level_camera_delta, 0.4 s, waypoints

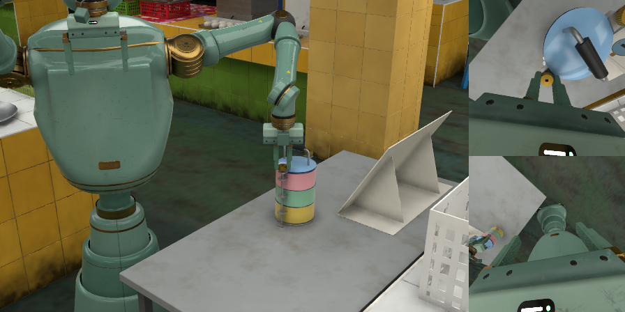R -317 333 1300, 0 100 0, -98 0 -19, 110. L 129 681 1513, 1 100 0, 100 -1 -5, 23. Base. Camera 1661, -1 40 92, 100 1 0

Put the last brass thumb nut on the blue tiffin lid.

R500500499 L499501498501606501477 B500500500
